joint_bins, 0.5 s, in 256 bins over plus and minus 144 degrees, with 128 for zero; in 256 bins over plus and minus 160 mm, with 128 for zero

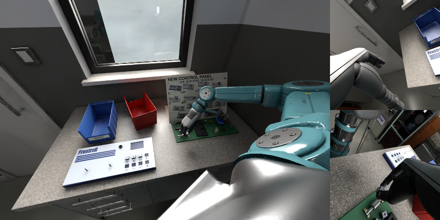R joints 34 86 -51 108 119 -60 -80, 324 -363 86, 0 0 -100, 7 100 0, 2, tips 15 35 124, 16 59 125, 6 44 67. L joints 72 65 -31 124 74 -104 45, 419 320 352, 0 0 -100, -100 0 0, 96, tips 15 12 123, 21 -106 124, 4 -106 125. Torso joints 411. Base. Head -37 41. Camera 104 -50 565, 60 -45 -66, -60 -80 0

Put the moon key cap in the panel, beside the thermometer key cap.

145 101 120 123 117 104 122 0 129 128 128 128 128 128 128 129 125 128 128 128 128 128 128 128 255 128 128 128 128 128 128 128 128 128 129 128 128 128 128 128
